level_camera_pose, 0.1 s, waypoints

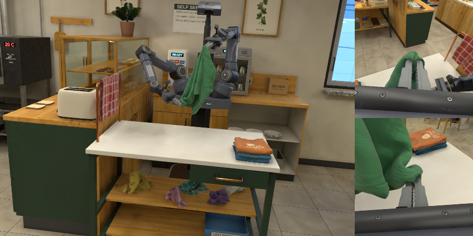R 50 458 2007, 83 41 -39, -43 0 -90, 3. L 191 87 2048, -53 39 -76, -82 0 57, 6. Base. Camera 1452, 2 27 96, 100 -6 0
R513615752583541461457500410003 L548522762447539424418500557006 B500500500

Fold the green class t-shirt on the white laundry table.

R504608755577544454449500414005 L557527760448535422417500555007
